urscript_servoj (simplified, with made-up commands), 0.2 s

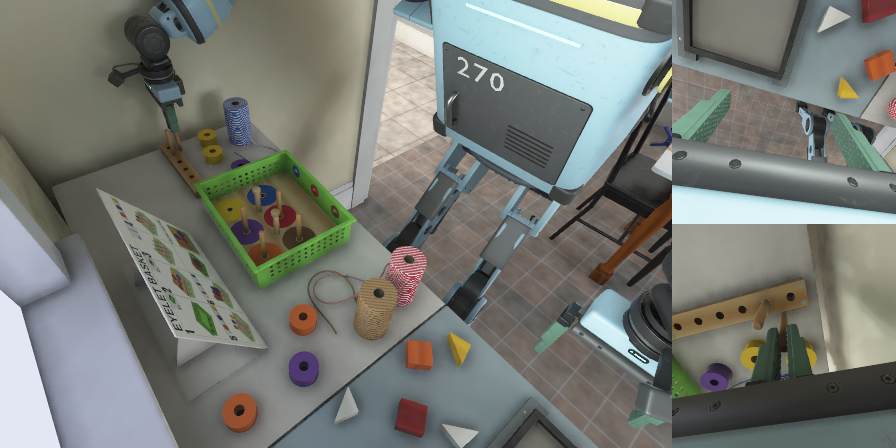R joints 87 75 -81 71 89 -69 3, 455 -613 775, 1 0 -100, -11 -99 0, 9. L joints 54 68 -34 132 73 -100 52, 358 332 867, 0 0 -100, 0 -100 0, 110. Torso joints 412. Base. Camera 726 223 1327, -48 -46 -75, -73 68 6
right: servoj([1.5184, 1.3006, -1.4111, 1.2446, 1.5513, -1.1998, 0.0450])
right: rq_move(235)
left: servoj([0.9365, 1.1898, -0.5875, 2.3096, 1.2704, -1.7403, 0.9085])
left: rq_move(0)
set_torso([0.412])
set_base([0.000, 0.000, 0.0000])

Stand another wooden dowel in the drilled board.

right: servoj([1.5649, 1.3453, -1.3743, 1.3081, 1.5397, -1.2849, 0.0660])
right: rq_move(255)
